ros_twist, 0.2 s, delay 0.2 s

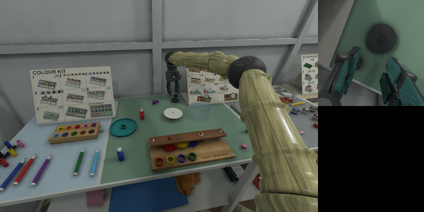R 986 -309 859, -1 -10 -100, -12 99 -9, 44. Base. Camera 138 -20 1304, 82 -18 -54, -21 -98 0

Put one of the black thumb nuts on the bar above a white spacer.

twist: {linear: {x: 0.031, y: -0.024, z: -0.001}, angular: {x: -0.02, y: -0.02, z: -0.08}}
gripper: {position: 0.044}
cmd_vel: {linear: {x: 0.000, y: 0.000}, angular: {z: 0.00}}
